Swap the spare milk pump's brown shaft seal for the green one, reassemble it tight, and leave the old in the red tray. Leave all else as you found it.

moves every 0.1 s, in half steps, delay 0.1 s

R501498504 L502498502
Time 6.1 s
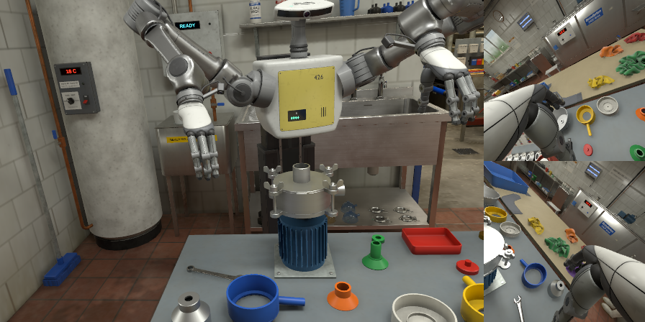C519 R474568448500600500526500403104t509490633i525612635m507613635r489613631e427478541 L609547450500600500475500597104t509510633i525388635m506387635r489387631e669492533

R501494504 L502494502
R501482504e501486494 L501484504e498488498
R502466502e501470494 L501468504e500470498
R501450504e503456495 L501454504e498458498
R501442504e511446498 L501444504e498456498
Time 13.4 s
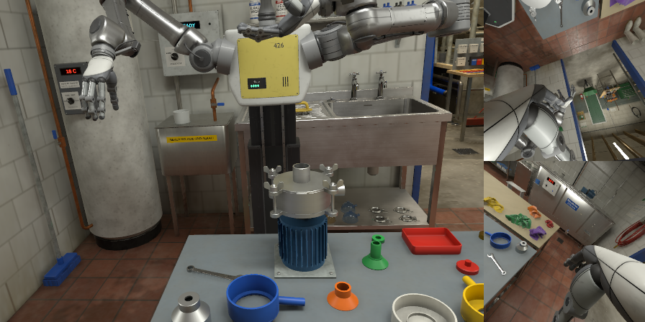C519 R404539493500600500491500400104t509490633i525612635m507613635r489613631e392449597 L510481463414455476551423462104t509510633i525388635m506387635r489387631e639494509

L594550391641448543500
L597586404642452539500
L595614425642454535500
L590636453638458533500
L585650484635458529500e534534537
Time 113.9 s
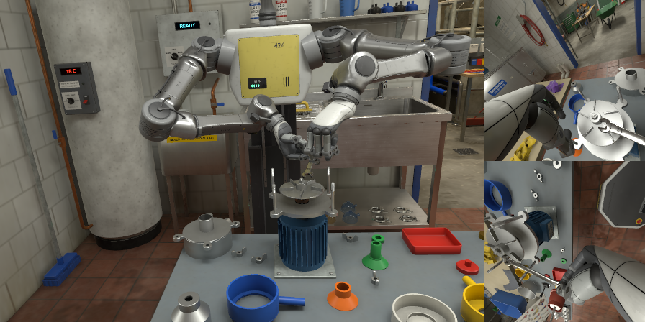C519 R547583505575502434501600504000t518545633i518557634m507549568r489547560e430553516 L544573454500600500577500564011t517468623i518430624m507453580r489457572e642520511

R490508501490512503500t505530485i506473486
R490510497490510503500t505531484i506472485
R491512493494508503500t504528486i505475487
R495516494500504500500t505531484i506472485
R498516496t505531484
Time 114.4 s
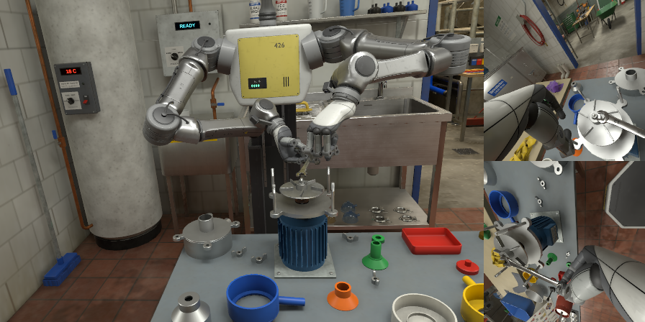C519 R545586504570499428499600498000t518546633i518557634m507549568r489547560e432557518 L544573454500600500577500564011t517468623i518430624m507453580r489457572e642520511

R498512500504500500500t505530484
R498506502t505530484
R498502502t504528486i505475487
Rt503520492i503482492m500500499r500500499
Rt502512496i502489496
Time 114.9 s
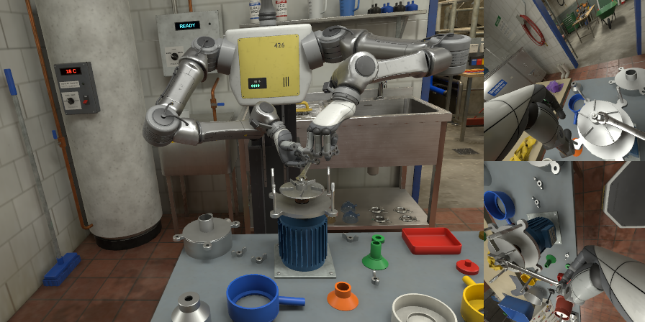C519 R545588503570500428499600500000t518546633i518557634m507549568r489547560e432558519 L544573454500600500577500564011t517468623i518430624m507453580r489457572e642520511

Rt503514494i501487494
Rt503515494i498486494
R500500500
R500500498t503513495i501488495
R500500496t503513495m500500501
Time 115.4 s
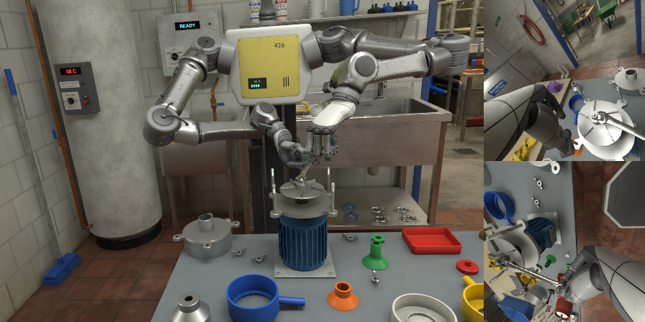C519 R545589503570501428499600500000t518545633i518558635m507549567r489547559e432558519 L544573454500600500577500564011t517468623i518430624m507453580r489457572e642520511

R498500496t503513495
R498500496r500500501
R498500496
R498498496
R498498496
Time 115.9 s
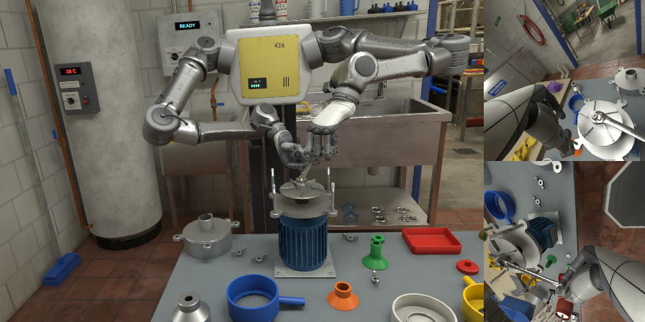C519 R545589501570500428499600500000t518545633i518558634m507549568r489547560e431558518 L544573454500600500577500564011t517468623i518430624m507453580r489457572e642520511

R498498496
R498498496
R498498496
hold
R498498498
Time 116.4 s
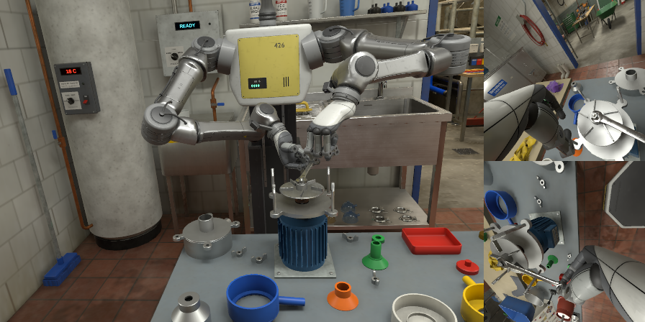C519 R545589500570501428499600500000t518545633i518558634m507549568r489547560e431557518 L544573454500600500577500564011t517468623i518430624m507453580r489457572e642520511

hold
hold
hold
R508498495500506498500
R511498489500510498500
R505498491500506500500
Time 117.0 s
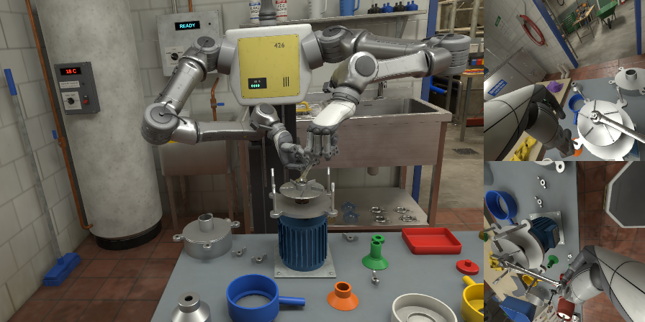C519 R545589499569500427500600500000t518545633i518558634m507549568r489547560e432557518 L544573454500600500577500564011t517468623i518430624m507453580r489457572e642520511

R492498497500498500500t503517493i503485494
R484498500500490500500t503520491i503482492
R480500500498488500500t504524489i504478490
R476500500498486500500t504526487i503475487
R474498498498486500500t505529485i503472484
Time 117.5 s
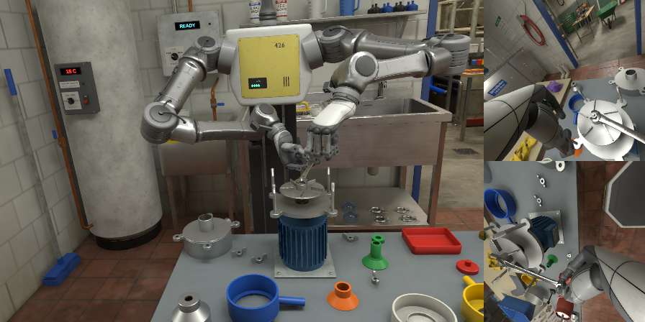C519 R545589499571501430500600500000t518546633i521558635m507549568r489547560e429556518 L544573454500600500577500564011t517468623i518430624m507453580r489457572e642520511

R474498500500484500500t505530484i505471484
R476498500500486500500t505531484i506473485
R482498500498490500500t505531484
Rt505531484
R488500501t505531484
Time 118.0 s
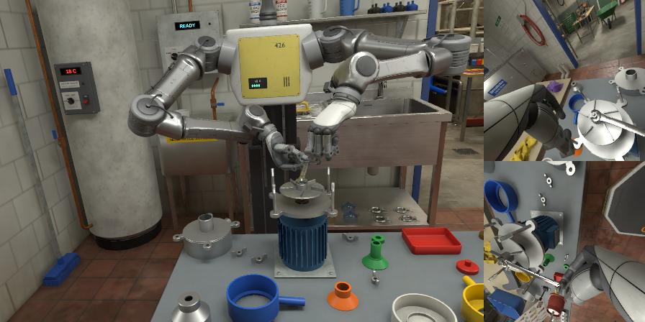C519 R541589500579500439499600500000t518546633i518557634m507549568r489547560e421550519 L544573454500600500577501564011t517468623i518430624m507453580r489457572e642520511

Rt505531484
R488500501t505531484 L496498502500502500500t500501500i500499500
R480500500500492500500t505531484 L497492506502510500500
R468500501500484500500t505531484 L497482510504524502500
R454500500500476500500t505531484 L495468513508544503500
